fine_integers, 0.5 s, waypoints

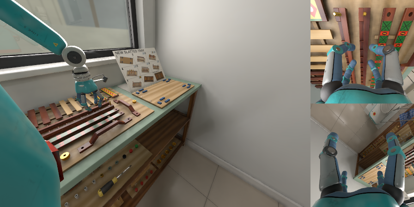R 444 -61 394, 0 0 -100, 0 100 0, 126, tips 0 -73 123, 72 0 123, 0 72 123, -72 0 123. L 253 560 65, -1 0 -100, 71 -70 -1, 47, tips 0 30 123, 30 0 123, 0 -30 123, -30 0 123. Base. Head 42 32. Camera 143 60 333, 63 57 -53, 67 -74 0
44432,-6106,39415,-3,-31400,-2,12610,0,-7257,12321,7237,0,12328,0,7238,12328,-7237,0,12328,25286,55975,6469,-28941,-12054,195,4729,0,3041,12310,3033,0,12307,0,-3028,12308,-3028,0,12307,0,0,0,7307,5564

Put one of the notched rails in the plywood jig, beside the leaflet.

44417,-6107,39419,-2,-31409,-3,12610,0,-7253,12323,7235,0,12329,0,7235,12329,-7235,0,12329,16897,55403,4605,-28945,-12062,193,4740,0,3039,12315,3067,0,12315,0,-3062,12316,-3062,0,12316,-9,1,-4,7298,5561
